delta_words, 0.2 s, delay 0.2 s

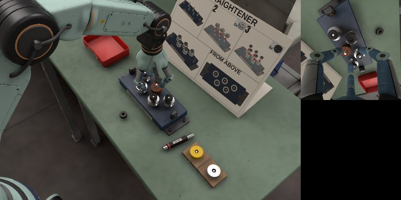R 1 771 607, 0 100 -1, -94 0 33, 51, tips 0 -33 146, 29 17 147, -29 16 147. Base. Camera 876, 0 82 57, 100 1 0

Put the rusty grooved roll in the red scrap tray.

R right 17 down 29 away 13 cw 5 open 1t500500500i500500500m500500500 B500500500
